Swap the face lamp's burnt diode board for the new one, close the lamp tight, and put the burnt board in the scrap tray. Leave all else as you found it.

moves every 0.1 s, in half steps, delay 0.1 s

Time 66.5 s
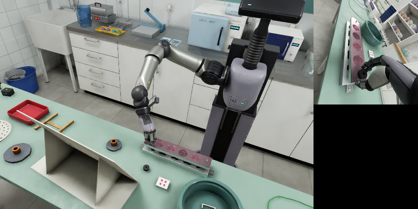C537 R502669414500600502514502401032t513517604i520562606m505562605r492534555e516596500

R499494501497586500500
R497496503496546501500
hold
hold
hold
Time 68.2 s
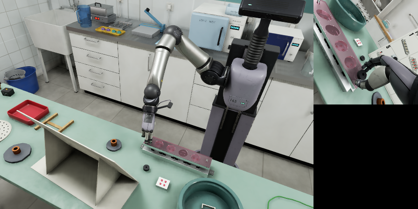C537 R502669414500600500485500401031t513517604i520561606m505561605r492534555e524582494

R503498500500490500500t500504499i500497499m500498499
R500498500499484501500t501510497i499496498m500496498r500500498
R500498500500480500500t501516495i499495497m500496497
R500498497500448500500t501519495i499493498m500493498r500500497
R500498494501408501500t501518495i499492498m500493498
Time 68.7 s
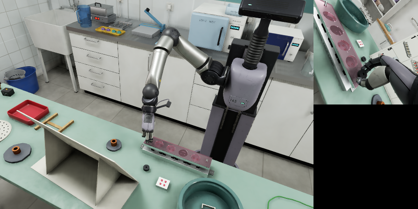C537 R502669415500600501497501400020t513523604i519555604m505555604r492534553e520588498

R499498496500374500500t501518494r500500498
R497498497500358500500t501520494r500500498
R499498499499352499500r500500498
R501498499497348497500t500519494i499492498r500500498e486540388
R503498497497346497500
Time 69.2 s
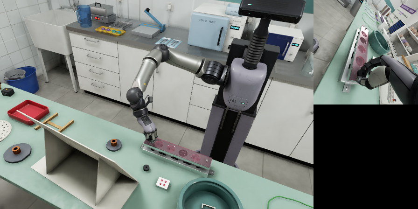C537 R502669414498600502578502437019t515524604i520556605m505554604r492534550e511606491

R504498496499346496500t499517494i499490497r500501498
R506498497500346497500
R506500497500346497500
R507500499500346497500t498516495r500501499
R507498499501348499500
